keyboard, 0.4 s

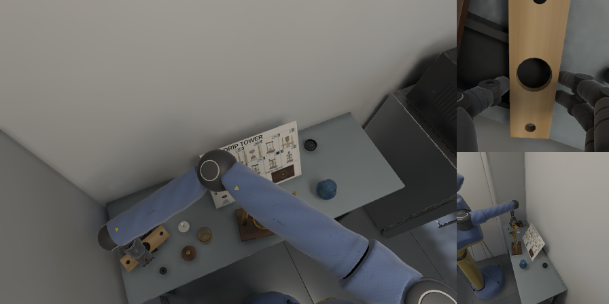R -393 1306 199, 0 100 0, 68 0 -73, 63, tips 0 -43 177, 15 42 178, -15 42 178. Base. Camera 1342, -1 89 46, 100 1 0

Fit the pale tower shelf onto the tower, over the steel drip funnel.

> r5 x20 thumb 0 21 -6 index 0 -16 -3 middle 0 -16 -3
